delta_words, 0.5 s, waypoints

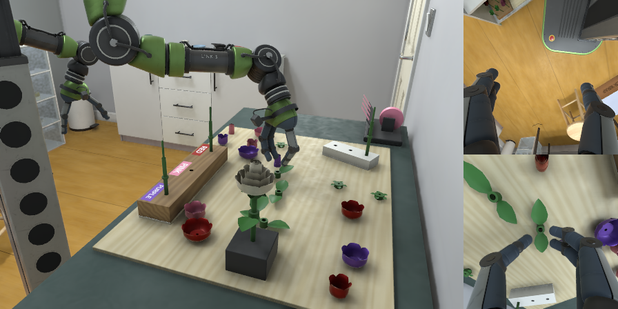R 121 402 854, 0 100 0, -61 0 79, 27, tips 0 -22 146, 12 22 146, -12 21 146. L -508 440 1214, 11 99 10, -76 15 -63, 126, tips 0 75 145, 12 -74 147, -12 -74 147. Base. Camera 1308, 0 42 91, 100 0 0

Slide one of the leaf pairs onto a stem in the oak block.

R down 42 cw 2 open 1t500500500i500500500m500500500 L right 0 B500500500
